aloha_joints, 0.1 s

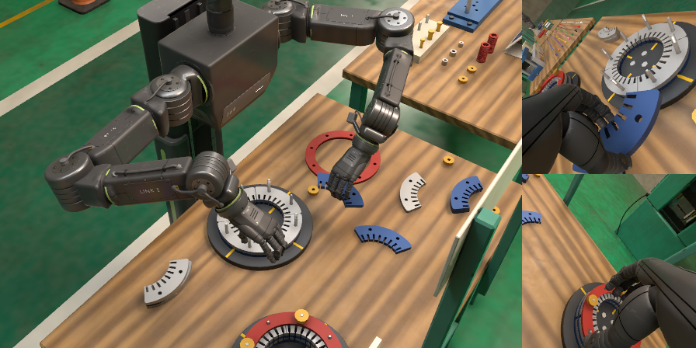R joints 88 89 -70 118 90 -69 14, 452 -361 237, 0 0 -100, 96 29 0, 58, tips 13 4 105, 17 75 105, 4 75 106, -11 75 102, -23 77 91. L joints 95 27 -101 100 114 -49 -39, 445 -30 114, 1 1 -100, 19 98 1, 40, tips 13 -11 105, 18 -63 105, 3 -64 105, -10 -67 102, -23 -59 92. Torso joints 712. Base. Camera 884 -911 1172, -43 54 -72, 79 61 -1
[1.655, 0.479, -1.769, 1.747, 1.997, -0.863, -0.680, 0.50, 0.013, -0.011, 0.105, 0.018, -0.063, 0.105, 0.003, -0.064, 0.105, -0.010, -0.067, 0.102, -0.023, -0.059, 0.092, 1.529, 1.552, -1.216, 2.062, 1.570, -1.213, 0.239, 0.72, 0.013, 0.004, 0.105, 0.017, 0.075, 0.105, 0.004, 0.075, 0.106, -0.011, 0.075, 0.102, -0.023, 0.077, 0.091, 0.712, 0.000, 0.000, 0.000]

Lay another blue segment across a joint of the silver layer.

[1.600, 0.272, -1.699, 1.662, 2.095, -1.014, -0.944, 0.32, 0.013, -0.039, 0.098, 0.017, -0.047, 0.101, 0.003, -0.054, 0.103, -0.010, -0.064, 0.102, -0.023, -0.059, 0.092, 1.529, 1.553, -1.217, 2.063, 1.571, -1.211, 0.239, 0.72, 0.013, 0.004, 0.105, 0.017, 0.075, 0.105, 0.004, 0.075, 0.106, -0.011, 0.075, 0.102, -0.024, 0.076, 0.092, 0.713, 0.000, 0.000, 0.000]
